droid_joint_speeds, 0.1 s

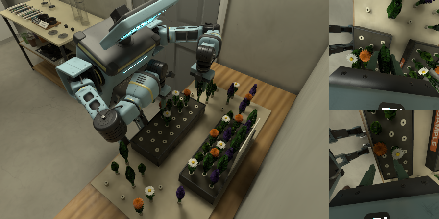R joints 120 23 -78 122 -77 99 10, 344 -55 229, 0 0 -100, 100 1 0, 52. L joints 118 40 -79 111 98 -102 -17, 448 165 227, 0 1 -100, 100 0 0, 32. Torso joints 430. Base. Camera 827 -622 1014, -41 52 -75, 79 61 -1

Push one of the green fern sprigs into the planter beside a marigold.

[0.18, 0.67, -0.01, 0.03, 0.18, 0.06, -0.60, 0.46, -0.02, -0.01, -0.01, 0.06, -0.02, 0.03, 0.07, 0.72, -0.002, 0.000, 0.000, 0.00]
